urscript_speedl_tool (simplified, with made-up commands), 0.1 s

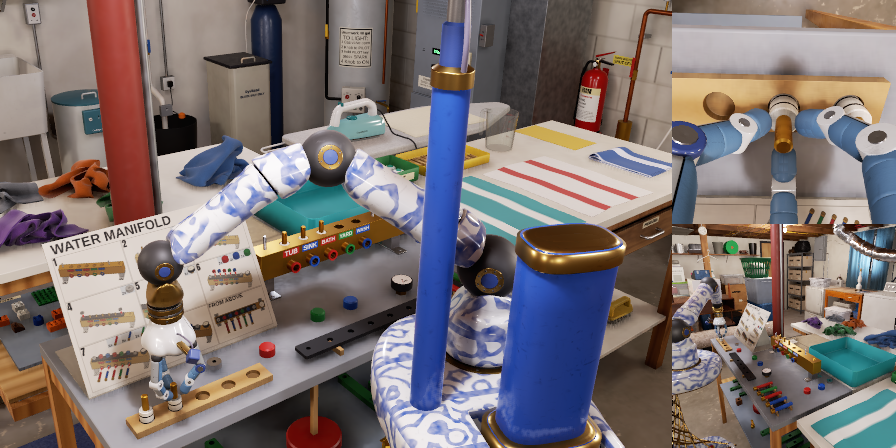R -278 798 1036, 0 100 0, -99 0 -16, 20, tips 0 -18 146, 15 9 146, -16 9 146. Base. Camera 856, 1 41 91, 100 -2 0

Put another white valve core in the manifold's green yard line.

speedl(in_tool([0.000, 0.000, 0.000, 0.00, 0.00, 0.00]), a=5)
rq_move(234)
set_thumb([0.000, 0.011, 0.000])
set_index([0.000, 0.000, 0.000])
set_middle([0.011, -0.005, 0.000])
set_base([0.000, 0.000, 0.00])
